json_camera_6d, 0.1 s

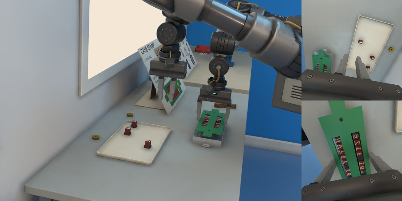R 230 70 1458, -8 95 31, -96 -15 22, 91. L 49 -11 1263, -7 95 32, -96 -15 22, 23. Camera 561, 7 -95 -31
{"right": {"position": [0.230, 0.070, 1.458], "rotation": [-0.257, 0.282, -0.924, -0.963, -0.151, 0.222], "gripper": 0.091}, "left": {"position": [0.049, -0.011, 1.263], "rotation": [-0.258, 0.290, -0.922, -0.964, -0.146, 0.224], "gripper": 0.023}}

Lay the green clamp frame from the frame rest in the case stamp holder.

{"right": {"position": [0.230, 0.074, 1.459], "rotation": [-0.257, 0.282, -0.924, -0.963, -0.151, 0.222], "gripper": 0.085}, "left": {"position": [0.049, -0.011, 1.262], "rotation": [-0.258, 0.290, -0.922, -0.964, -0.146, 0.224], "gripper": 0.023}}
